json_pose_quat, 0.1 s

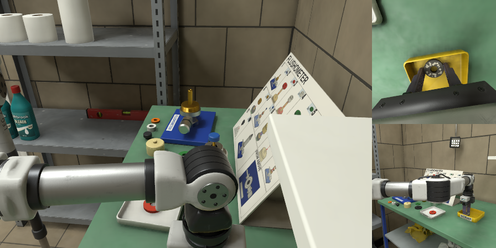R 783 -266 20, 1 0 -100, 100 0 1, 47. Base. Camera 786 -557 477, -10 88 -47, 99 11 -1
{"arm": {"position": [0.783, -0.266, 0.020], "rotation": [0.006, 0.709, 0.706, 0.004], "gripper": 0.047}, "base": [0.000, 0.000, 0.000]}

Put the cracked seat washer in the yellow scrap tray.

{"arm": {"rotation": [0.005, 0.709, 0.706, 0.004], "gripper": 0.058}}
